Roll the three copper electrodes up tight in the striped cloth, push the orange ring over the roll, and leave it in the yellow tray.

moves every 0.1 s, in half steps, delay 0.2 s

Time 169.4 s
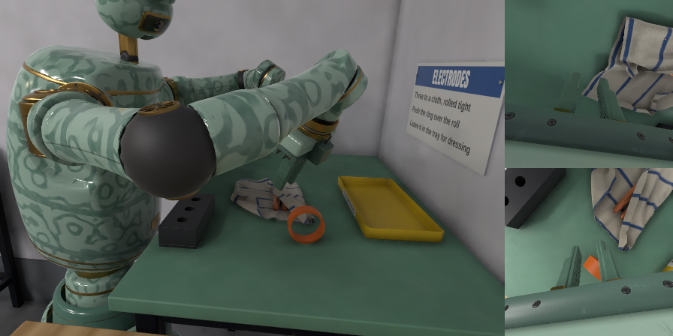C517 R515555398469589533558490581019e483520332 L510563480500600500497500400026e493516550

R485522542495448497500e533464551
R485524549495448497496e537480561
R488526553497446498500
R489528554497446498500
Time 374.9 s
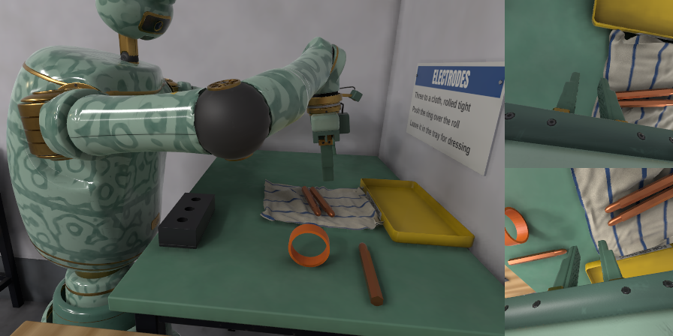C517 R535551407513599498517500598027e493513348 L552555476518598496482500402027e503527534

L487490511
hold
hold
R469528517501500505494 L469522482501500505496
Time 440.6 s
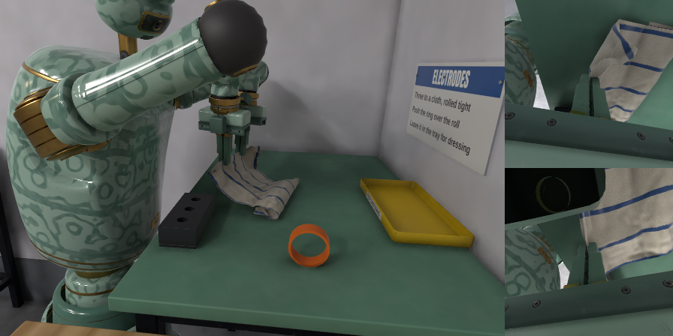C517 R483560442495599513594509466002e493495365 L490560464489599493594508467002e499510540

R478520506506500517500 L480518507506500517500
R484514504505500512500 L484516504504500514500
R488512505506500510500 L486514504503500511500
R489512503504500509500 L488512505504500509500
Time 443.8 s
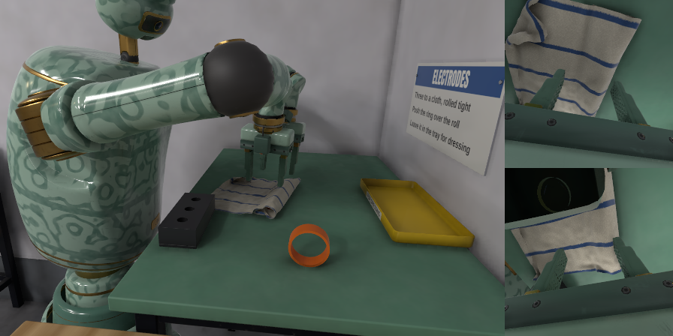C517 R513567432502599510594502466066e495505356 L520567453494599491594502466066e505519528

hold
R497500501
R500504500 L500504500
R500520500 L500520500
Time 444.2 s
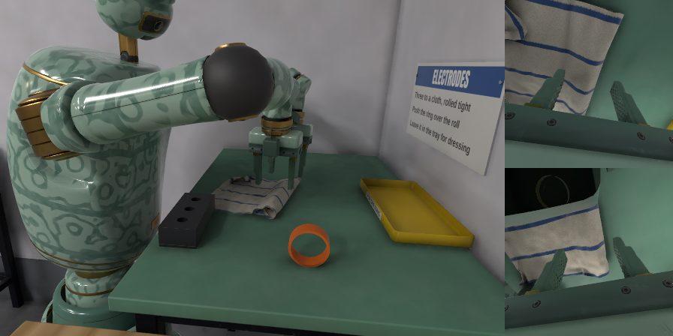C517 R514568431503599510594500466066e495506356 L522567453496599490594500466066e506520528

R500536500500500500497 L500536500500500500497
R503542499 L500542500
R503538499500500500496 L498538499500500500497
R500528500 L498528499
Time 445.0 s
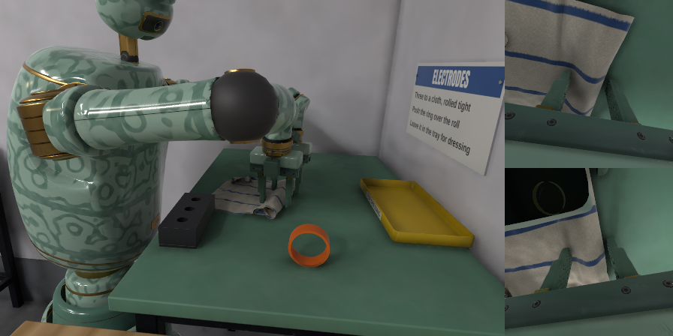C517 R515579431504599509594500466050e496513356 L522579453497599490594500466050e506528528

R499500502500500500490 L501500503500500500483
R500500500500500500490 L500498500
R498500499500500500490 L500498500500500500490
R498500499500500500490 L500498500500498500490
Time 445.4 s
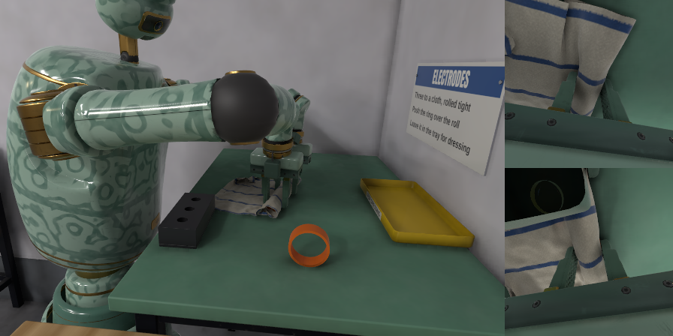C517 R516580431504599509594500466034e496514356 L522580453496599490594500466034e506528528

R499500502500500500490 L502498501500498500490
hold
hold
hold
hold
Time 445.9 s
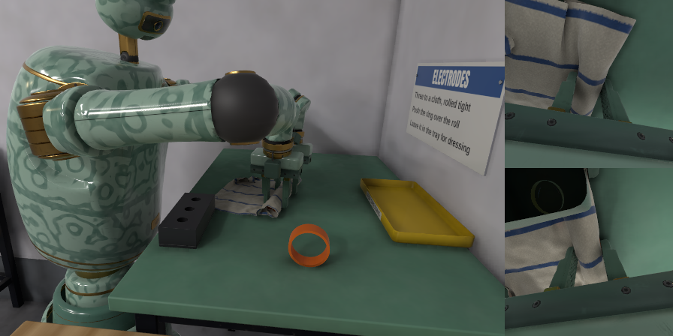C517 R516580431504599509594500466034e496514357 L522579453496599490594501466034e506528528

R497494501 L500492500
R497486501 L500486500
R497482501 L500482500
R497482501 L500480500
R497488501 L500486500
hold
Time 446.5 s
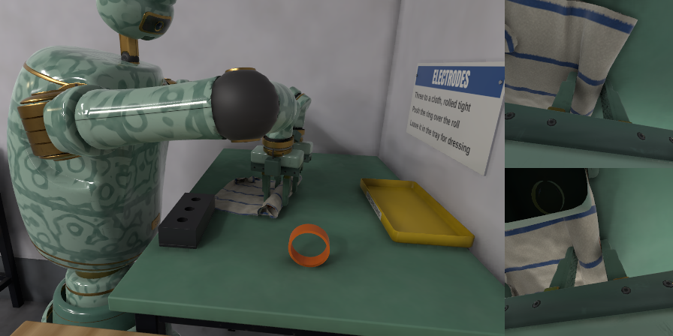C517 R516578431504599509594500466034e496512357 L522577453496599490594501466034e506526528

hold
R504478498 L505478499
R509462496 L512460495
R519448490 L522446490499498497500
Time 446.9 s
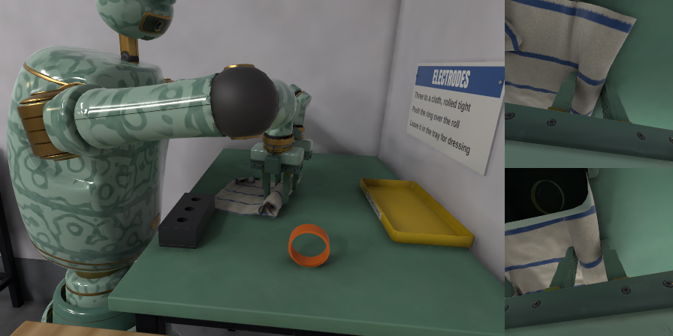C517 R516577431504599509594500466034e496512357 L522577453496599490594501466034e506526528

R530440488499500497500 L533440487
R536438486 L538436487499500495500
R538436487499500497500 L540434486
R540436486 L541436485499498495500
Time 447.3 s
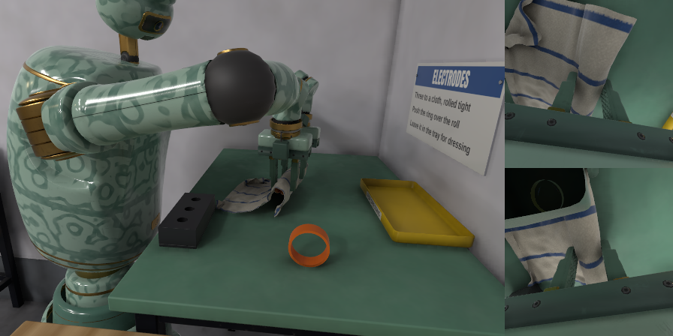C517 R522565429505599509594499466034e494505356 L528565451496599490594500466034e507518523

R541440485498500496500 L542438483
R544444484 L545444482
R547448483499500497500 L547448483498498496500
R551454481500500496500 L549452483499498495500
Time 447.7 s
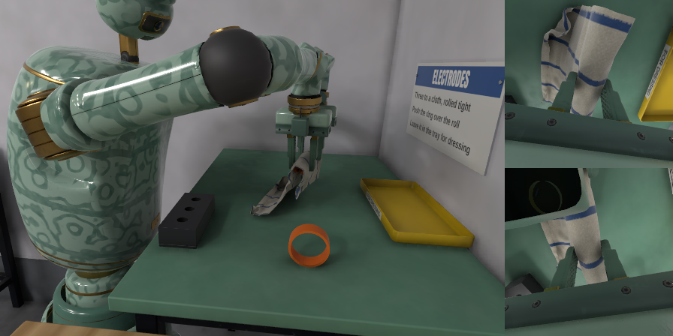C517 R531552425507599508594497466034e493499358 L538552447499599489594498466034e507510515

R552458482499500495500 L552458482499498495500
R553458480 L553460480499498495500
R552460482499500497500 L552458482
R541472485 L541468485
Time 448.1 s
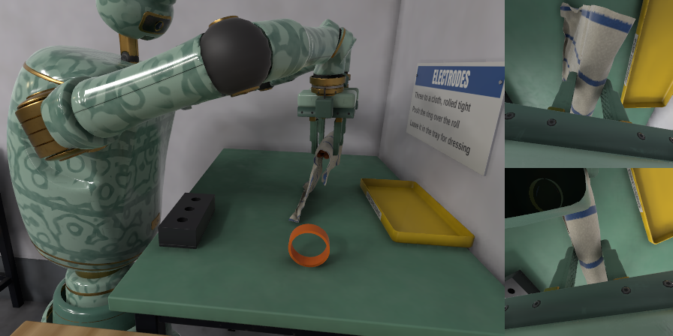C517 R543543421509599508594495466034e494497362 L550543443501599488594495466034e507506503

R528480488499500497500 L528480488
R515488495 L514488496
L503494499499500497500
hold
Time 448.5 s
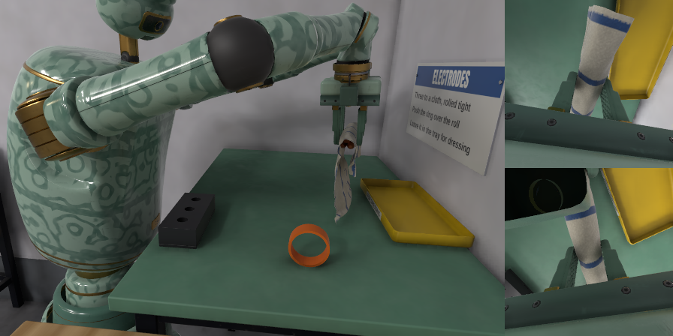C517 R552538418510599507594493466034e495497366 L559538440502599488594494466034e506504493

L497496501
hold
hold
hold
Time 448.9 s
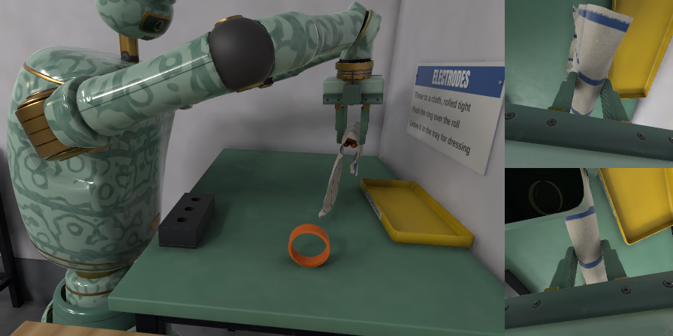C517 R552538418510599507594493466034e495497366 L559538440503599488594493466034e506504493

hold
hold
hold
hold
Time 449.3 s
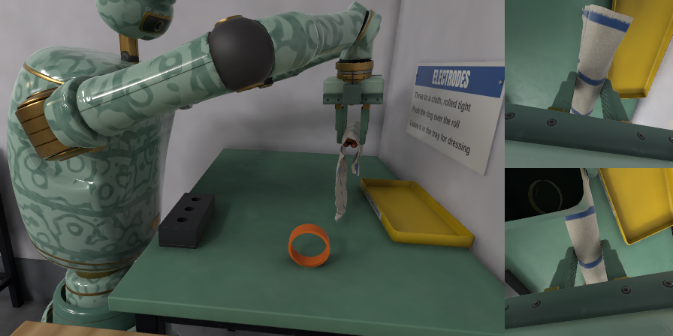C517 R552538418510599507594493466034e495497366 L559538440503599488594493466034e506504493

hold
hold
hold
hold
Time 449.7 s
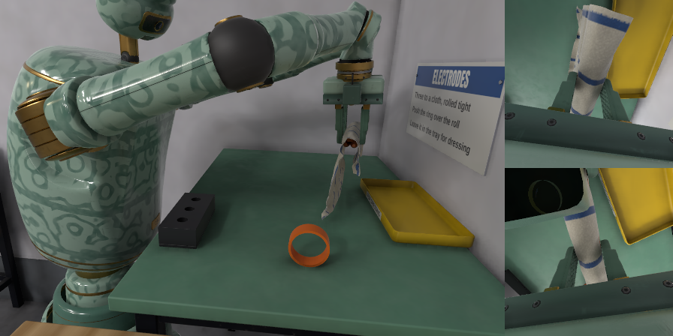C517 R552538418510599507594493466034e495497366 L559538440503599488594493466034e506504493

hold
hold
hold
hold
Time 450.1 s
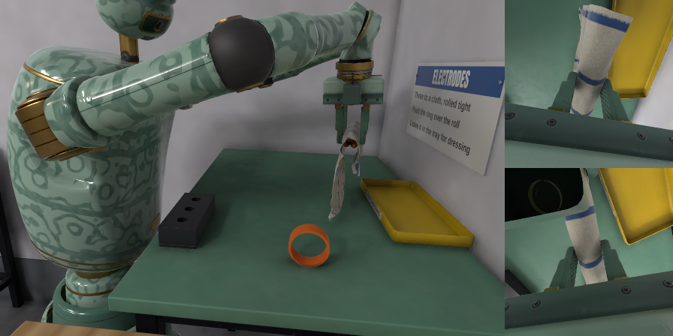C517 R552538418510599507594493466034e495497366 L559538440503599488594493466034e506504493

hold
hold
hold
hold
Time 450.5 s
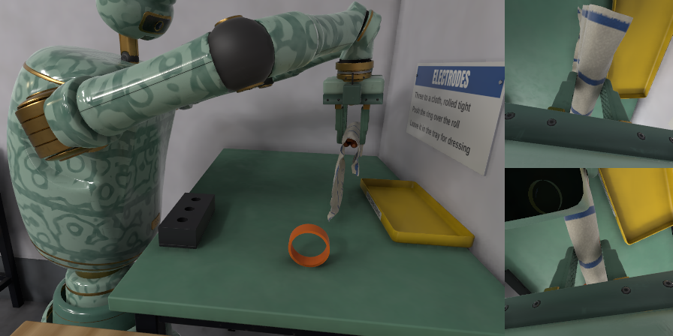C517 R552538418510599507594493466034e495497366 L559538440503599488594493466034e506504493

hold
hold
hold
hold
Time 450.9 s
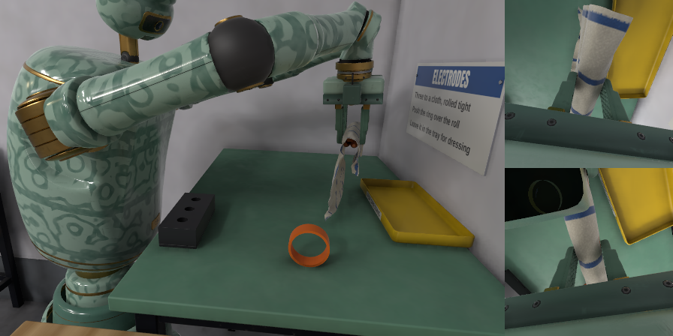C517 R552538418510599507594493466034e495497366 L559538440503599488594493466034e506504493

hold
hold
hold
hold
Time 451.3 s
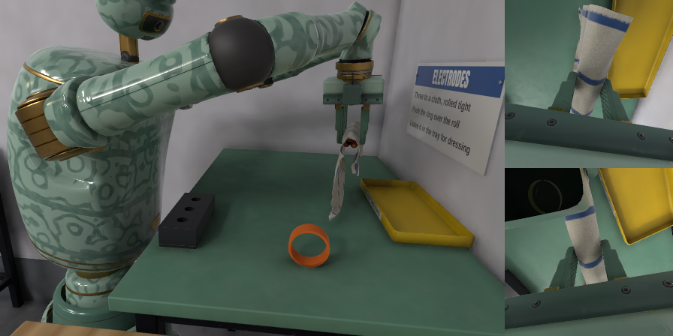C517 R552538418510599507594493466034e495497366 L559538440503599488594493466034e506504493

hold
hold
hold
hold
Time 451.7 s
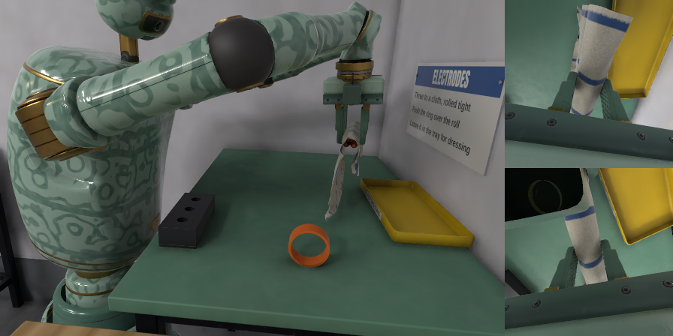C517 R552538418510599507594493466034e495497366 L559538440503599488594493466034e506504493

hold
hold
R492514502 L492514502
R484530504 L484530504
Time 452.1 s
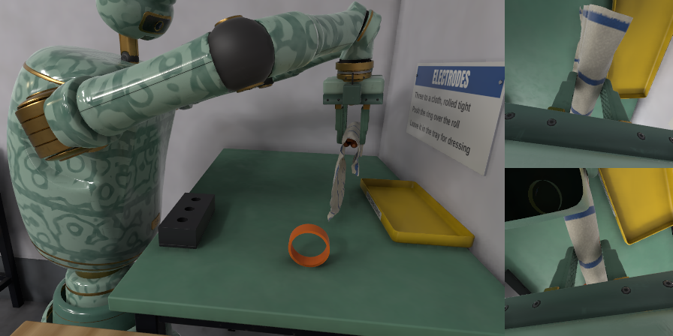C517 R552538418510599507594493466034e495497366 L559538440503599488594493466034e506504493

R471536511 L472536509
R457534514501500503500 L460532514499498502500
R451532517502500504500 L451532517501498503500
R448534518502500504500 L449534519501498503500
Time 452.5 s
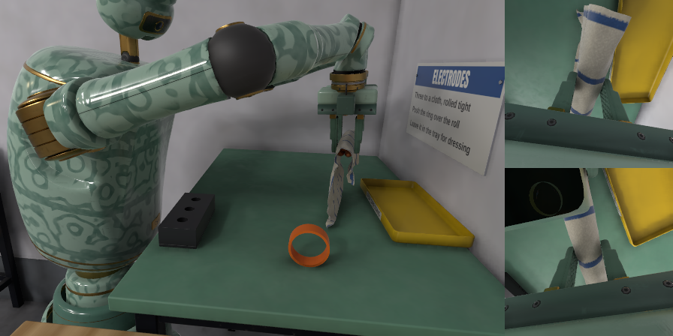C517 R548545419510599507594493466034e495500361 L555545441503599488594493466034e508509503

R448540518501500505500 L451540517500500504500
R448544518 L451544517
R449546516501500505500 L451546517502498504500
R452546516 L452546516502498504500
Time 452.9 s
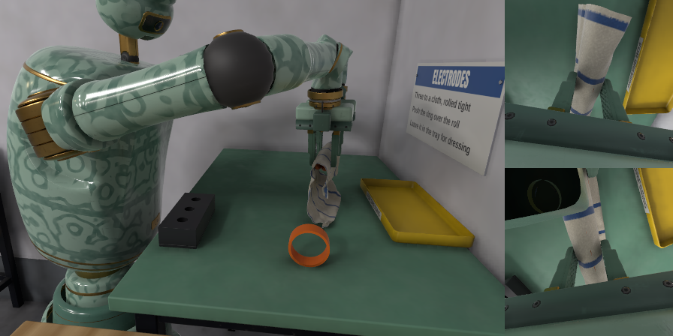C517 R537555423508599508594496466034e494503357 L544554445500599489594496466034e508514515

R454548515502500504500 L457546514501498503500
R460548514 L462548513501498503500
R462548513501500503500 L465548512
R462546513500500504500 L466546510501500503500
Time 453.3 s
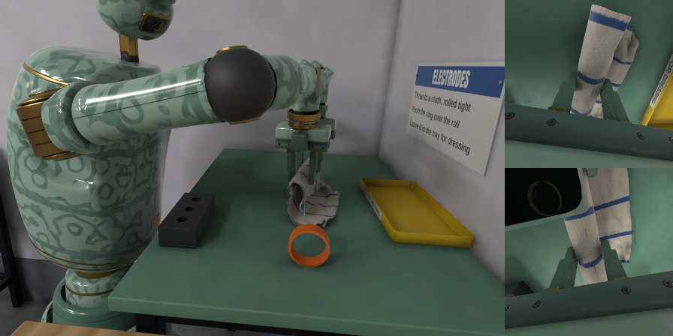C517 R527566427505599509594498466034e495509356 L534566449498599490594498466034e507520521

R462536513501500503500 L465536512
R462522513 L465524512
R463514511 L466514510
R466510510 L469508510
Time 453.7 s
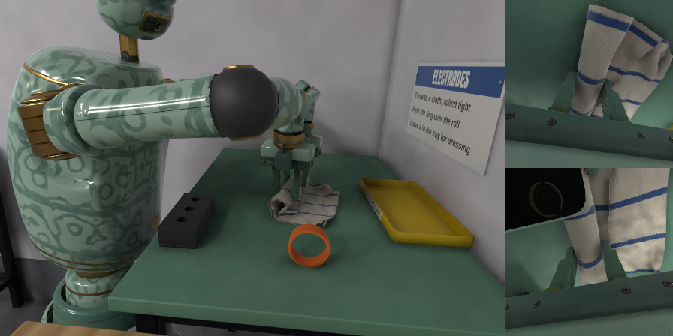C517 R519576430504599509594499466034e496513356 L526576452496599490594500466034e506525526

R477508508 L479508509
R488506505 L491506504
R495502501 L497502501
hold
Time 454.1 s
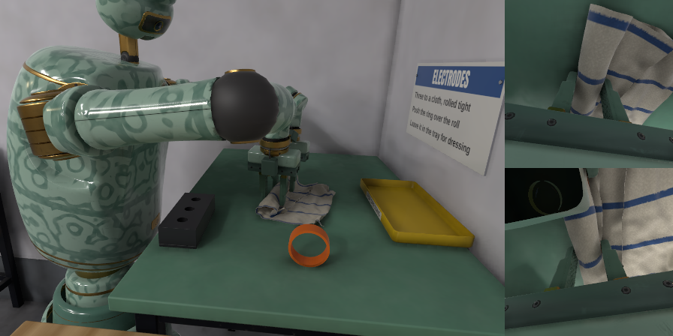C517 R514579432504599510594500466034e496514357 L520579454496599490594500466034e505527529

hold
R497498501
R497500501502500501510 L500500500500498500510
R496500500 L498500499
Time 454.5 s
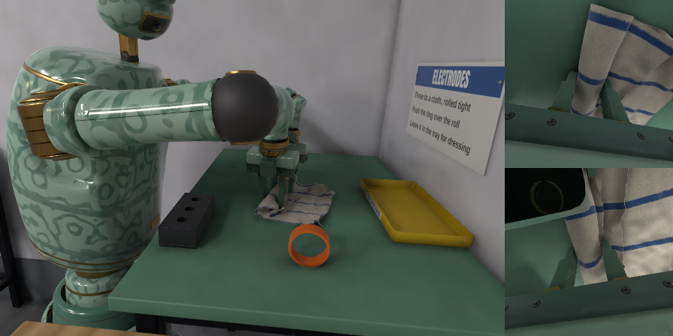C517 R514579432504599509594499466034e496513357 L520579454496599490594500466034e505527529

R497500498499500502509 L497500498500500500506
R498498499 L498498499
R502490501500500500504 L501490503500500500503
R502464501 L502464501
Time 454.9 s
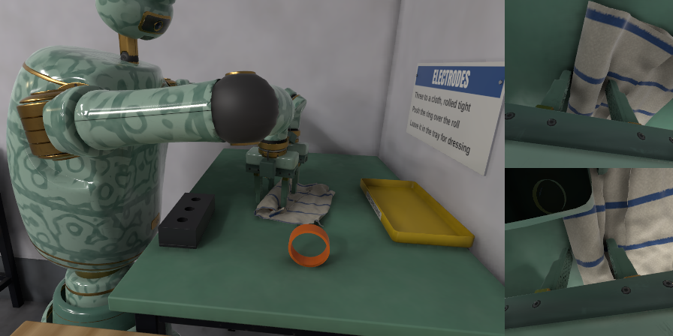C517 R513579432503600509594500466050e496514357 L520579453496599490594500466050e505527529

R505440496500500500491 L505440499500500500492
R526446478495500501500 L533446496504500498500
R553468461491500504484 L564468493509500496491
R570490455492500502500 L581490487508500498500e514498448
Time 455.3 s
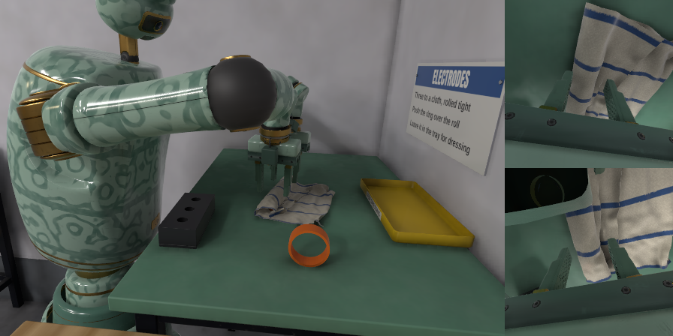C517 R515571431503600509594500466044e495509356 L522570453497600491594500466045e505522529

R575504458495500501493 L584504482506500497493e514512444
R576516465 L579516479
R573526471498500499500 L571526477
R556536479 L553536480501498498500
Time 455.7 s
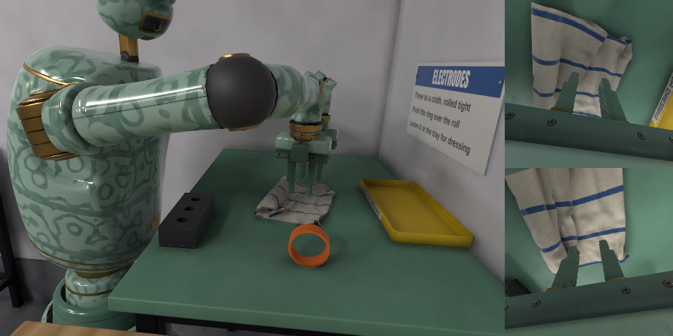C517 R532570421500600504594501466030e496510356 L542570450498600496594501466029e509521515

R535540488 L532540489
R516532496 L515534495
R504524500499500497497 L504526498
R499518502499500497497 L500518500
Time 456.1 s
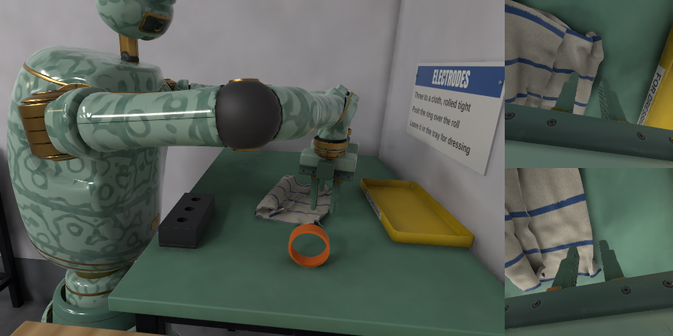C517 R541578417500600504594501466030e497517358 L550578447498600497594501467029e510527507

R497512501 L500512500
R497506501500500500500
hold
hold
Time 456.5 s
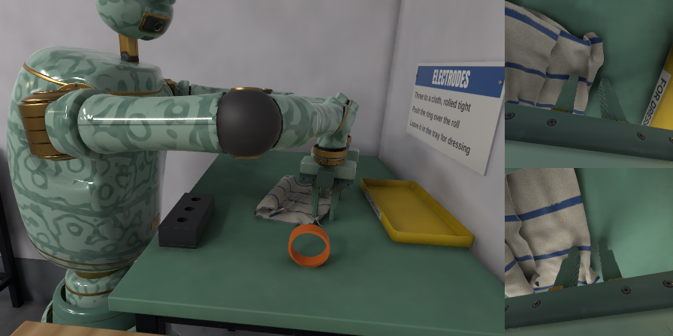C517 R541581417501600503594500466027e498519358 L551580446499600497594500467029e509529507

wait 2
R497500501500500500491 L497502501500500500488
R495500501500500500482 L495500501500500500479
L495500501
R497500501500500500495 L496500502500500500495
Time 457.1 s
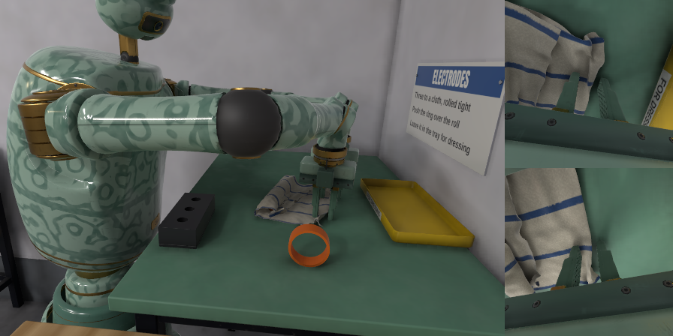C517 R541581418501600503594500466008e497518358 L550580447499600497594500467008e509529507

R495498501 L496498502
L497498501
R498502499 L498496499
R498498499 L498494499
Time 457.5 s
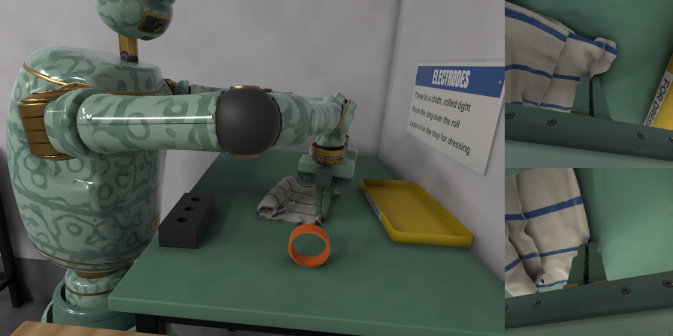C517 R540580418501600504594500466002e497518358 L549580447499600497594500467002e509528508

R496486500 L496482500
R492472502 L492468502
R488460505 L488460505
R486460504 L487462506
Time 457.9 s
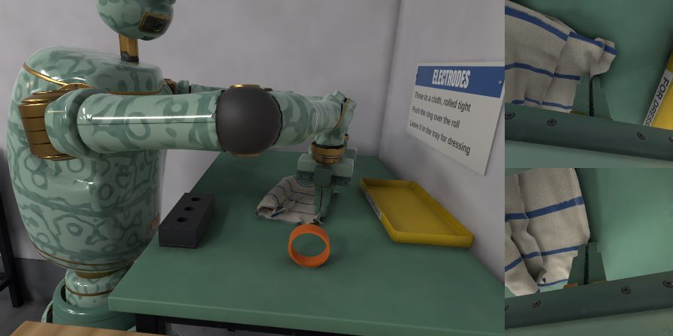C517 R539578418501600503594500466002e497516358 L549578447499600497594500467002e509526509

R491476504 L491476504
hold
hold
R498498499
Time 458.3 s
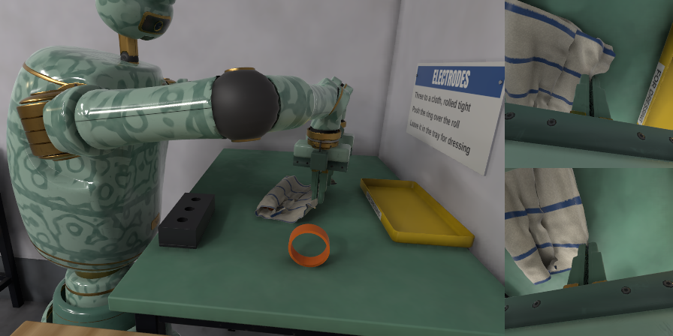C517 R537572419501600503594500466002e497513357 L547571448499600497594500467002e509523510

hold
hold
R483478506e496476500 L483478506
R465458512 L466458510
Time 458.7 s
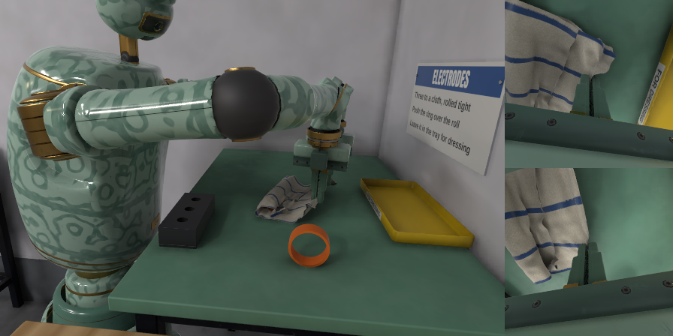C517 R537572419501600503594500466002e496512357 L547572448499600497594500467002e509523510

R454452515 L456450516
R452456516 L451454517
R448464518 L447462520
R442470520 L441470521
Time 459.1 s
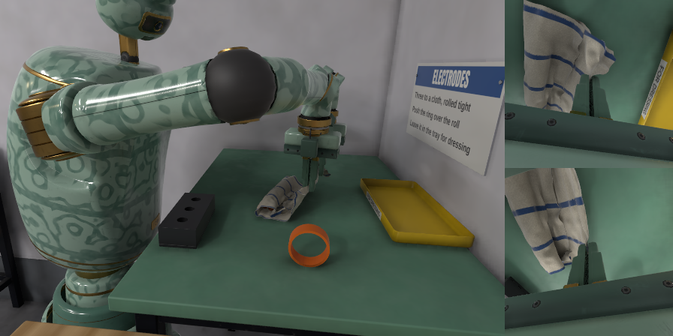C517 R530563421502600503594500466002e494504356 L539563450499600497594499467002e508516517

R437478521 L437480521499500502500
R435490525 L436490523
R440506523 L439504522
R445516519 L444516521
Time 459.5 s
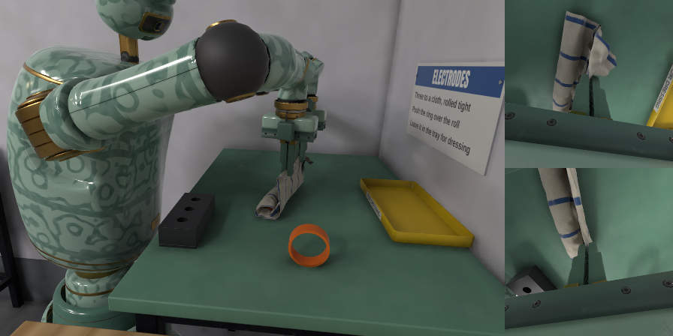C517 R517558426502600503594500466002e492498356 L527558455500600496594499467002e505511526

R451524517 L451526517
R456530516 L454532515
R465532512 L465532512
R475532507 L476530509
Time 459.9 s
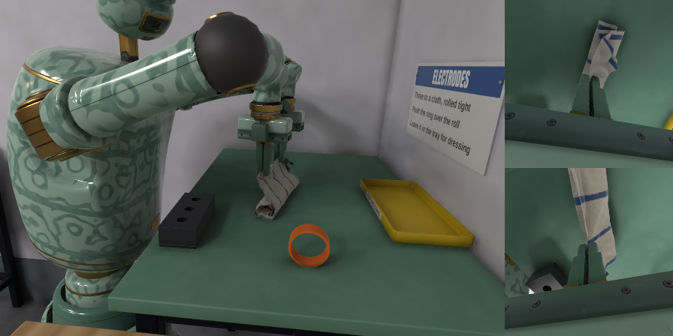C517 R505562430502600503594500466002e493498358 L515562459499600496594500467002e503513533

R484530504 L483530506
R488526505 L486528504
R491516504 L492518502
hold
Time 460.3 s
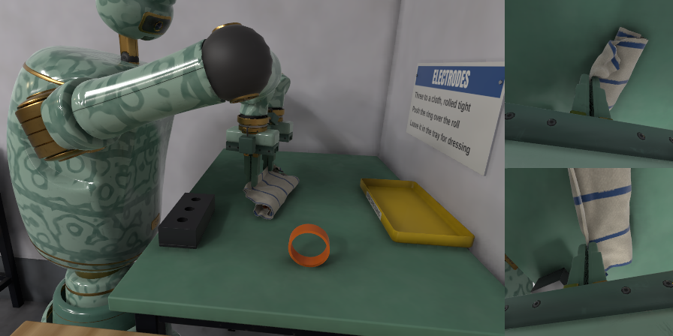C517 R501569432501600503594500466002e494501360 L510569461498600497594500467002e503517535

R498500499
hold
hold
hold
R496502500 L492502502
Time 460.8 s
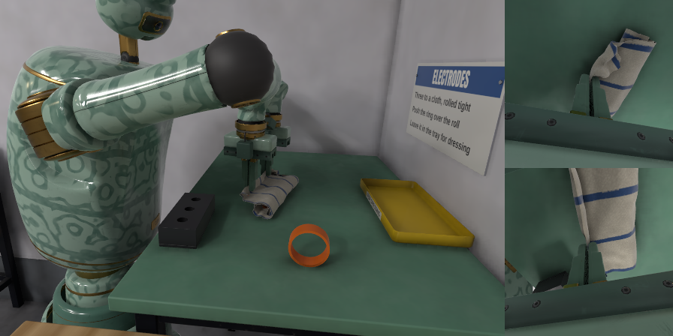C517 R500571432501600504594500466002e495502360 L509571461499600497594500467002e503518535

R495506501 L485506505
R497512501 L491514504
R503520499 L500520500
R505524499 L506522497
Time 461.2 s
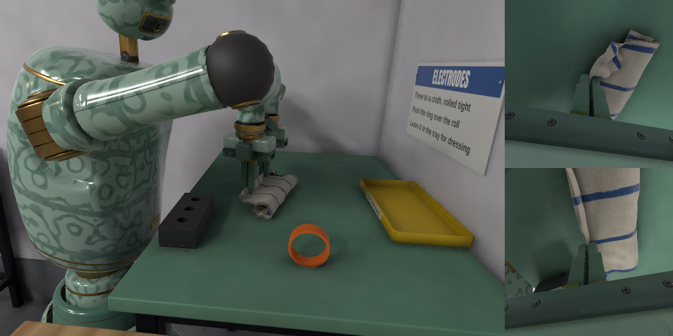C517 R499572432501600503594500466002e495503360 L508572462499600497594500467002e502519536

R506522497 L508522498
R506518497 L508520498
R506516497 L509516496
R506510497
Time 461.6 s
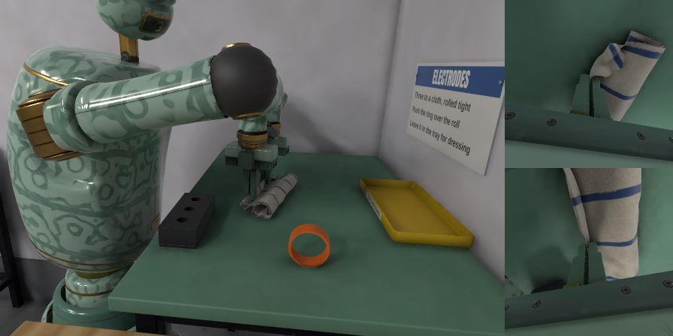C517 R501577432501600504594500466002e496506360 L510577461498600497594500467002e503523535

L501502498
hold
hold
R504502498 L505502499
R508504498500500500510 L512504495500500500510
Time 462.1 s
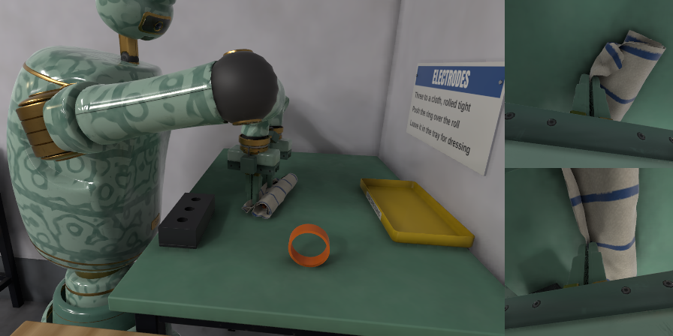C517 R502579431501600504594500466002e496508359 L511579461498600496594500467002e503524534

L506502497
R497498501500500500507 L497498501501500498512
R492492502 L494492503
R494482503500500500503 L495482501500500500503
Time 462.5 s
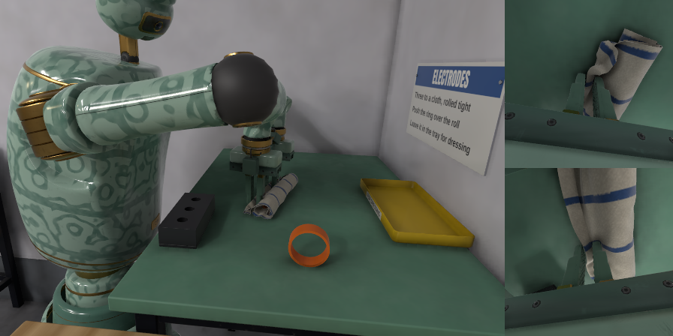C517 R503579431501600503594500466016e496508359 L512579460498600497594500467016e504524534

R497458501 L500456500
R499436495500500500509 L508434498498500499503
R503438471505498496500 L532440489499498495500
R507452448508496493512 L560460477496494491500e508488475
